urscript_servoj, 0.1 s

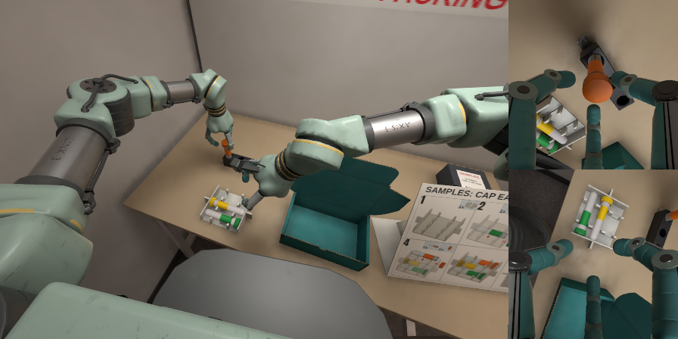R joints 98 19 -102 126 -125 63 -67, 384 74 241, 13 48 -87, 96 -27 -1, 52, tips 0 -34 146, 30 17 146, -29 17 146. L joints 89 28 -107 62 -109 81 -3, 650 238 139, 11 -2 -99, 96 -24 11, 46, tips 0 31 146, 27 -16 146, -27 -15 147. Torso joints 435. Base. Camera 103 16 667, 63 12 -77, 19 -98 0
servoj([1.7161, 0.3354, -1.7774, 2.1998, -2.1795, 1.0958, -1.1713]) # right
rq_move(162) # right
set_thumb([0.000, -0.034, 0.146]) # right
set_index([0.030, 0.017, 0.146]) # right
set_middle([-0.029, 0.017, 0.146]) # right
servoj([1.5560, 0.4906, -1.8597, 1.0810, -1.8954, 1.4134, -0.0570]) # left
rq_move(172) # left
set_thumb([0.000, 0.031, 0.146]) # left
set_index([0.027, -0.016, 0.146]) # left
set_middle([-0.027, -0.015, 0.147]) # left
set_torso([0.435])
set_base([0.000, 0.000, 0.0000])

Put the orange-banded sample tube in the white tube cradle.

servoj([1.5424, 0.4943, -1.8254, 1.0791, -1.9260, 1.4357, 0.3702]) # left
set_base([0.000, 0.000, 0.0001])
